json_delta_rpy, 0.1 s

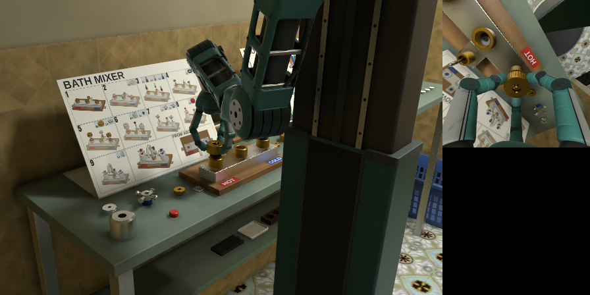R -123 -360 105, 0 0 -100, 93 37 0, 40, tips 0 -28 152, 25 15 152, -25 14 152. Base. Camera 620 369 526, -67 -64 -38, -69 72 1

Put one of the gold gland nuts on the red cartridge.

{"arm": {"position": {"x": 0.0, "y": -0.2, "z": -4.9}, "grip": 0.17}}
